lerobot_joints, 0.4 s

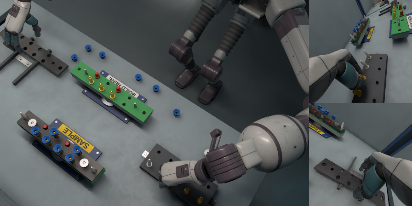R joints 98 65 -43 104 65 -80 28, 790 -416 78, 0 0 -100, 100 5 0, 71, tips 22 12 154, 30 104 155, 6 104 155. L joints 115 57 -66 84 95 -69 -22, 858 347 58, 1 2 -100, -69 72 1, 5, tips 21 -41 153, 24 -77 155, 9 -55 93. Torso joints 268. Base. Camera 1088 428 1058, -36 -27 -89, -63 78 2
{"right_j1.pos": 97.9, "right_j2.pos": 64.9, "right_j3.pos": -43.5, "right_j4.pos": 104.0, "right_j5.pos": 64.9, "right_j6.pos": -79.6, "right_j7.pos": 28.2, "right_grip.pos": 60, "right_thumb_x.pos": 21.6, "right_thumb_y.pos": 12.1, "right_thumb_z.pos": 153.5, "right_index_x.pos": 29.6, "right_index_y.pos": 103.6, "right_index_z.pos": 154.8, "right_middle_x.pos": 5.5, "right_middle_y.pos": 103.6, "right_middle_z.pos": 154.6, "left_j1.pos": 115.4, "left_j2.pos": 56.7, "left_j3.pos": -66.2, "left_j4.pos": 84.3, "left_j5.pos": 94.7, "left_j6.pos": -69.1, "left_j7.pos": -22.2, "left_grip.pos": 4, "left_thumb_x.pos": 21.4, "left_thumb_y.pos": -40.6, "left_thumb_z.pos": 152.9, "left_index_x.pos": 23.5, "left_index_y.pos": -76.7, "left_index_z.pos": 154.8, "left_middle_x.pos": 8.8, "left_middle_y.pos": -54.6, "left_middle_z.pos": 93.2, "t1.pos": 268.2, "forward.pos": 0.0, "left.pos": 0.0, "turn_left.pos": 0.0}

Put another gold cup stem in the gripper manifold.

{"right_j1.pos": 97.9, "right_j2.pos": 64.9, "right_j3.pos": -43.5, "right_j4.pos": 104.0, "right_j5.pos": 64.9, "right_j6.pos": -79.6, "right_j7.pos": 28.2, "right_grip.pos": 60, "right_thumb_x.pos": 21.6, "right_thumb_y.pos": 11.7, "right_thumb_z.pos": 153.5, "right_index_x.pos": 29.6, "right_index_y.pos": 103.9, "right_index_z.pos": 154.8, "right_middle_x.pos": 5.5, "right_middle_y.pos": 103.4, "right_middle_z.pos": 154.6, "left_j1.pos": 115.4, "left_j2.pos": 56.7, "left_j3.pos": -66.1, "left_j4.pos": 84.1, "left_j5.pos": 95.0, "left_j6.pos": -69.3, "left_j7.pos": -22.8, "left_grip.pos": 0, "left_thumb_x.pos": 21.4, "left_thumb_y.pos": -44.0, "left_thumb_z.pos": 153.2, "left_index_x.pos": 24.1, "left_index_y.pos": -68.5, "left_index_z.pos": 154.9, "left_middle_x.pos": 8.8, "left_middle_y.pos": -53.9, "left_middle_z.pos": 93.3, "t1.pos": 268.2, "forward.pos": 0.0, "left.pos": -0.1, "turn_left.pos": 0.0}
